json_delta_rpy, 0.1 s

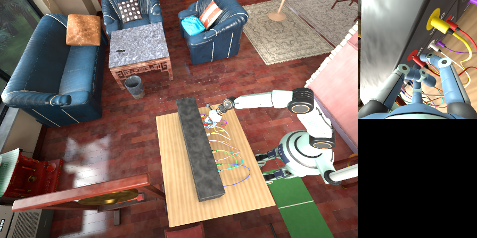R 654 -201 222, 58 8 -81, -81 -10 -58, 24, tips 0 28 103, 14 7 147, -15 8 147. Base. Camera 785 353 1254, 5 -51 -86, -99 6 -9

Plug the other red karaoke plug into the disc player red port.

{"arm": {"grip": 0.16, "index": {"index_x": -0.6, "index_y": 0.7, "index_z": -1.0}, "middle": {"middle_x": 2.0, "middle_y": -0.2, "middle_z": -0.5}}}
